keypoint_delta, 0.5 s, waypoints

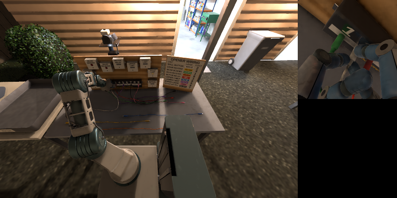R -362 632 722, 4 78 63, 100 0 -6, 1, tips 0 -7 156, 29 0 158, 0 13 157, 24 0 99. Base. Head -90 48. Camera 726, 0 74 67, 100 0 0

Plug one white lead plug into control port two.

R501501500477499502523499499t500482501i496500499m500508500r500500500 B500500500 E501500
